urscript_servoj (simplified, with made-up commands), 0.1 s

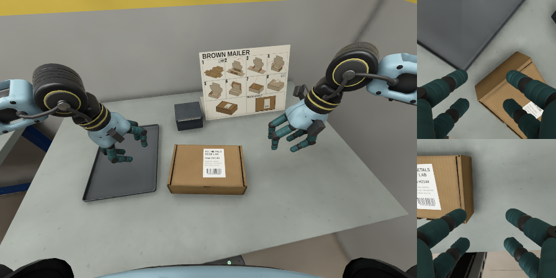R joints 128 65 -120 122 -69 77 -38, 399 -210 1072, 1 18 -98, -1 -98 -18, 41, tips 19 -29 131, 19 28 131, -19 28 131, -19 -28 131. L joints 111 73 -104 132 -85 79 18, 394 216 1053, 16 -14 -98, 75 -63 21, 40, tips 19 28 131, 19 -28 131, -19 -28 131, -19 27 131. Torso joints 741. Base. Head 0 52. Camera 127 -2 1434, 61 0 -79, 0 -100 0
right: servoj([2.2315, 1.1261, -2.0995, 2.1284, -1.1963, 1.3519, -0.6546])
right: rq_move(162)
right: set_thumb([0.019, -0.029, 0.131])
right: set_index([0.019, 0.028, 0.131])
right: set_middle([-0.019, 0.028, 0.131])
right: set_ring([-0.019, -0.028, 0.131])
left: servoj([1.9363, 1.2752, -1.8149, 2.2952, -1.4817, 1.3795, 0.3096])
left: rq_move(164)
left: set_thumb([0.019, 0.028, 0.131])
left: set_index([0.019, -0.028, 0.131])
left: set_middle([-0.019, -0.028, 0.131])
left: set_ring([-0.019, 0.027, 0.131])
set_torso([0.741])
set_base([0.000, 0.000, 0.0000])
set_head([-0.0012, 0.9089])

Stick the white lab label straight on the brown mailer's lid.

right: servoj([2.2387, 1.1303, -2.1055, 2.1213, -1.1901, 1.3641, -0.6658])
right: rq_move(163)
left: servoj([1.9591, 1.2721, -1.8395, 2.2949, -1.4792, 1.3735, 0.3103])
left: set_ring([-0.019, 0.028, 0.131])
set_base([0.000, 0.000, -0.0002])
